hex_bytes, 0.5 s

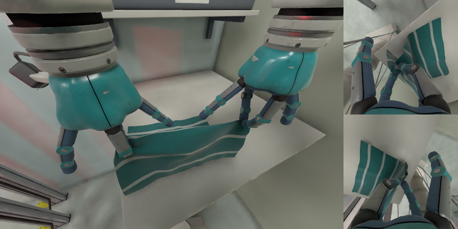R 147 158 165, 1 100 0, -9 0 -100, 0, tips 0 -4 124, 75 0 122, 0 9 123, -83 0 119. L -78 161 109, 0 100 1, -51 -1 86, 0, tips 0 3 122, 75 0 122, 0 -8 122, -85 0 118. Base. Head -6 42. Camera 298, 0 67 74, 100 0 0

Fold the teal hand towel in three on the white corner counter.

6C944EA3C7FE80081DFFF8008008008008008008008008008008008006D3BCBA46800800800FFF800800800800800800800800800800800800800800800800800
